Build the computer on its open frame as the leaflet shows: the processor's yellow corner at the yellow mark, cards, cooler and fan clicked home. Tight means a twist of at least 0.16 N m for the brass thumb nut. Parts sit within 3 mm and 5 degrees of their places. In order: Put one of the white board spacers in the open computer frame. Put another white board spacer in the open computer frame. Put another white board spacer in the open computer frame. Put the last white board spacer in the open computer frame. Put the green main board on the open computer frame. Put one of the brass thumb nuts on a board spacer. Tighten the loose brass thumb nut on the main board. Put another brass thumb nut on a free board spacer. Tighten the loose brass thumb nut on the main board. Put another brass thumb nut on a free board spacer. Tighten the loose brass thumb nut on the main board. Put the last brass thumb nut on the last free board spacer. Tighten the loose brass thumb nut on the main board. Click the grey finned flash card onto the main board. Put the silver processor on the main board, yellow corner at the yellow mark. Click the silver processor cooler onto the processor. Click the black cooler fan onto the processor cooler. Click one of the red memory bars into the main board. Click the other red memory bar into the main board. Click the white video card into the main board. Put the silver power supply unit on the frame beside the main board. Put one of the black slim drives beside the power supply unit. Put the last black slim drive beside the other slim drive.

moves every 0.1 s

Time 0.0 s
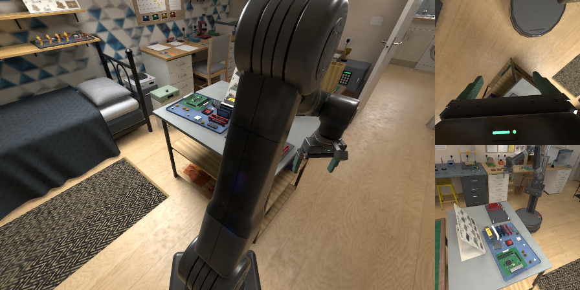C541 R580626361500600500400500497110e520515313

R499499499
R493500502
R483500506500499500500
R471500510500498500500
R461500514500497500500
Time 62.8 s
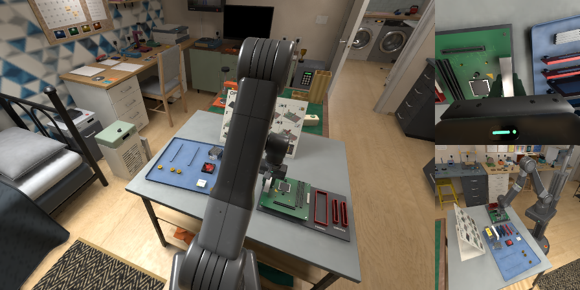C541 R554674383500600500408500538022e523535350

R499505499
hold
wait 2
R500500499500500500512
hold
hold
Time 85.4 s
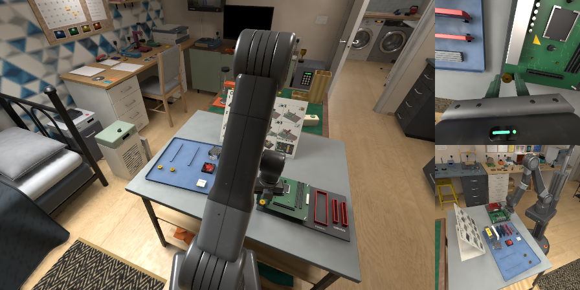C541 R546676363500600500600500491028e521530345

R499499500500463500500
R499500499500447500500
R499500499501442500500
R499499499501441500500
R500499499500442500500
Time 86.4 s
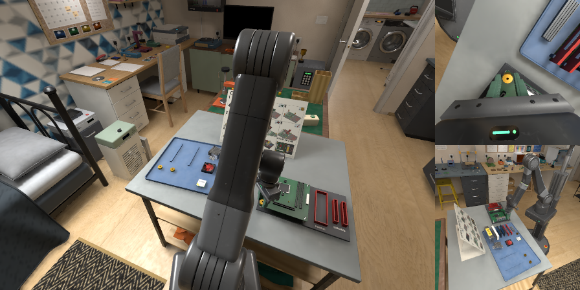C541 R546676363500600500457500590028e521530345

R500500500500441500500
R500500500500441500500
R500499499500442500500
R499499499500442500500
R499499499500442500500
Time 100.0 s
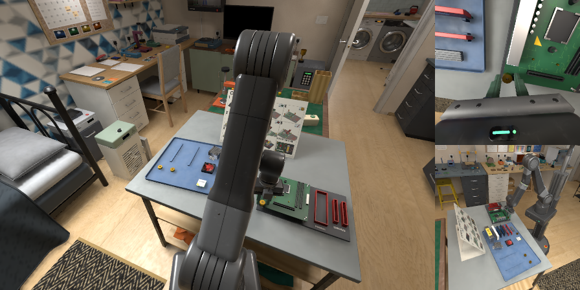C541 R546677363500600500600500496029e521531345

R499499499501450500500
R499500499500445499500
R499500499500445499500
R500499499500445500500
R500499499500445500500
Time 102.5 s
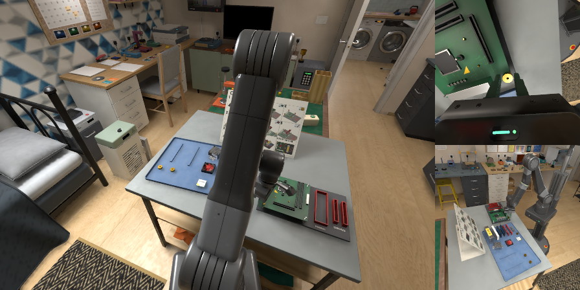C541 R546677363500600500441500419029e521530345

hold
R500499500500500500472
hold
hold
hold
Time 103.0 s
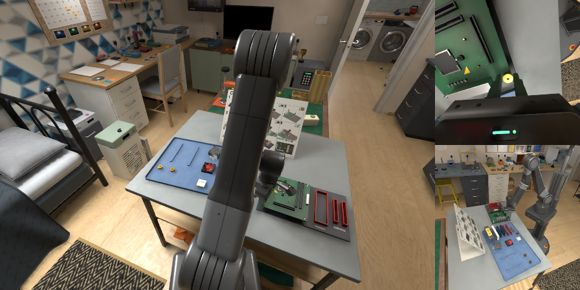C541 R546677363500600500441500419022e521530345

R499500499
hold
R499500500501513500500
R499500500501535500500
R499500500500550500500
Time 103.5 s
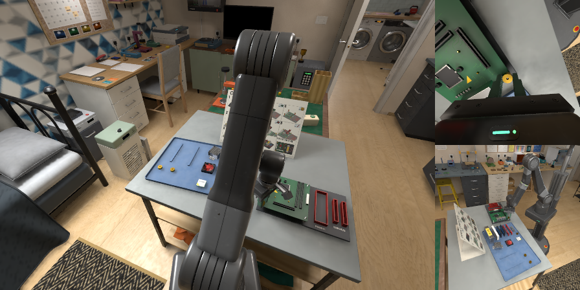C541 R545677363500600500417500444022e521530345

R500500500500555500500
R500500500500555500500
R500500500500555500500
R499500500500556500500
R499500500500556500500
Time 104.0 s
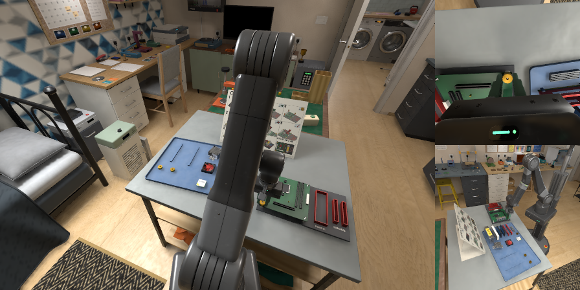C541 R545677363500600500410500544022e521530345

R500500500501555500500
R500500500501555500500
R500500500500552500500
R500499500500546500500
R500499500500539500500
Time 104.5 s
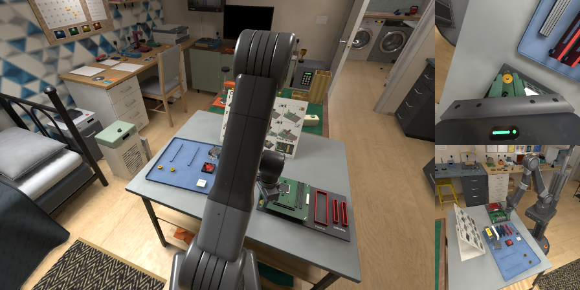C541 R546677363500600500483500599022e521530345

R500499500500533500500
R499499499500529500500
R499499500501526500500
R499500500501522500500
R499499500500519500500
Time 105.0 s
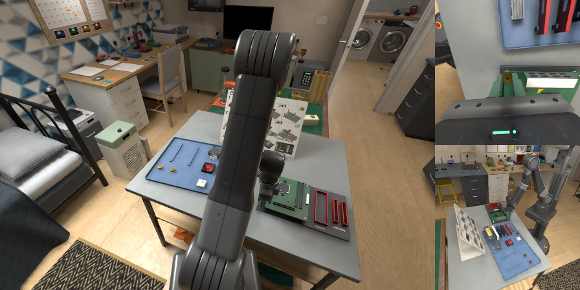C541 R546677363500600500529500596021e521530345

R499499500500513500500
R499499500501506500500
hold
hold
R499499500500514500500
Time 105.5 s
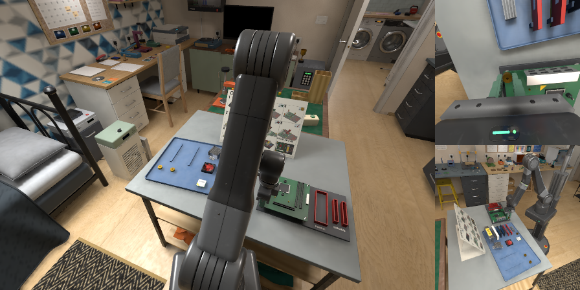C541 R546677363500600500542500591021e521530345

R499499500500525500500
R499499500500519500500
hold
hold
hold
R500499500500501499514
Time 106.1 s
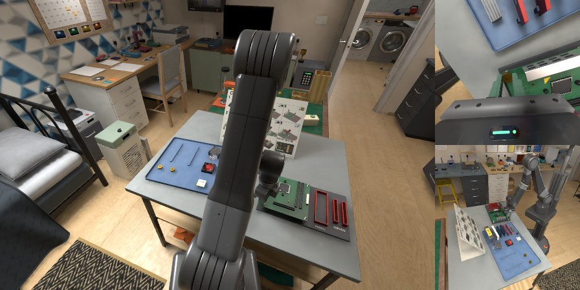C541 R545677363500600500560500580021e521530345

hold
R499499500501501500500
hold
R500500499
hold
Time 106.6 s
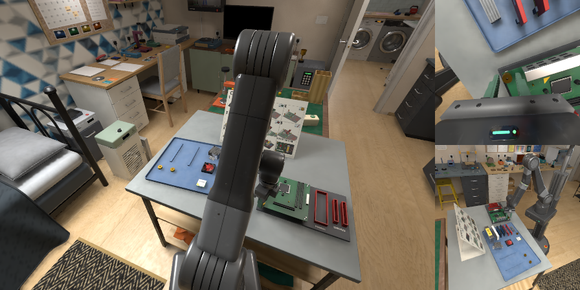C541 R546677363500600500561500579035e521530345

hold
R499499499
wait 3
R499489499
R497479501500499500500
R487472505500495500500
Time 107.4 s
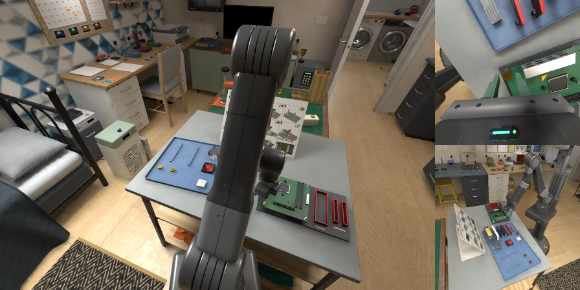C541 R545672363500600500561500579035e519527341

R476472511500490500500
R461483518500484500500
R450497524500479500500
R444504527500477500500
R444506528500477500500
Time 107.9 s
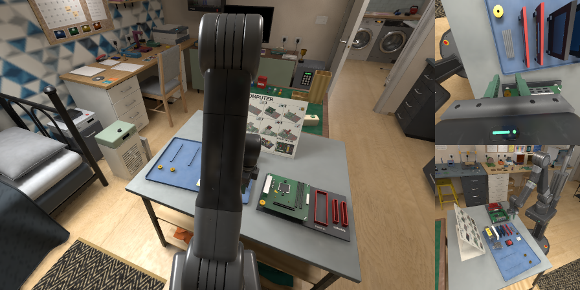C541 R524666374501600500533500594035e503524339

R444507527500477500500
R444507527500476501500
R444507527500476501500
R444507527500477501500
R444507527500477501500
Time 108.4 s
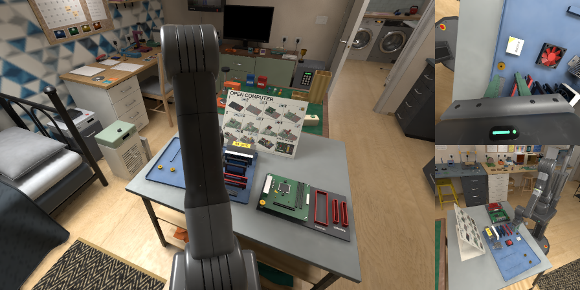C541 R493669389501600500490500599035e485529346

R444506527500476501500
R444506527501476501500
R445507527501477501500
R445507527500477500500
R447506526500478500500
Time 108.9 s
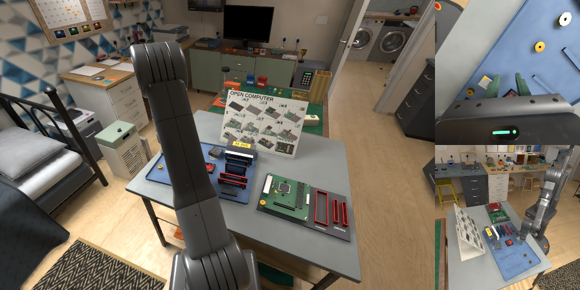C541 R463673404501600500448500585035e468538352

R453505523500480501500
R461505519500483501500
R473508513500489501500
R485511507501494501500
R495508503501497500500
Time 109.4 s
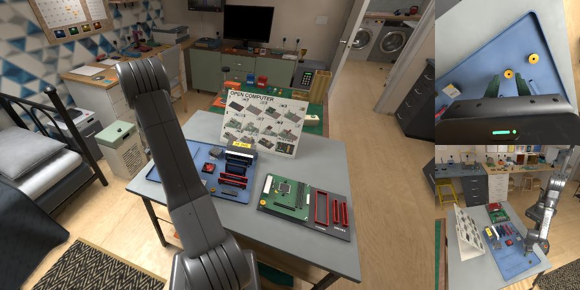C541 R444678413500600500427500568035e458547356

hold
hold
R501499499500500501500
hold
hold
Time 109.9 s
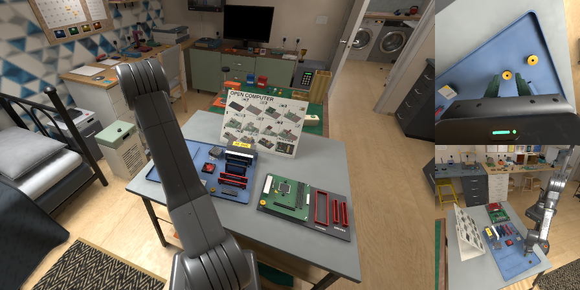C541 R444678414500600500426500568035e457547357

hold
hold
R502499499
hold
hold
R501499499
hold
hold
R501499499
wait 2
R501507499
